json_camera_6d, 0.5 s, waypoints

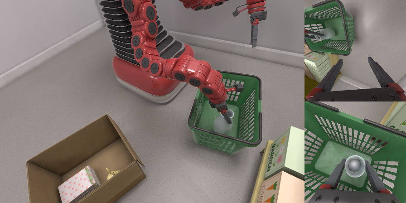R 350 64 696, 57 57 59, -11 77 -63, 57. L 504 -290 747, 19 90 40, 44 -44 78, 80. Camera 795, -14 -64 -75
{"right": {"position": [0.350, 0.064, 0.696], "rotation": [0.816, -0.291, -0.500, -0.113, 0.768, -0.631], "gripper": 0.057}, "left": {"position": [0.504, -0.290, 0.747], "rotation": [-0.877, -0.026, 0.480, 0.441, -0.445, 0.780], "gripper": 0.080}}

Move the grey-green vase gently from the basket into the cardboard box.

{"right": {"position": [0.350, 0.009, 0.527], "rotation": [0.800, -0.238, -0.550, -0.198, 0.761, -0.617], "gripper": 0.047}, "left": {"position": [0.504, -0.290, 0.747], "rotation": [-0.877, -0.026, 0.481, 0.441, -0.445, 0.780], "gripper": 0.080}}
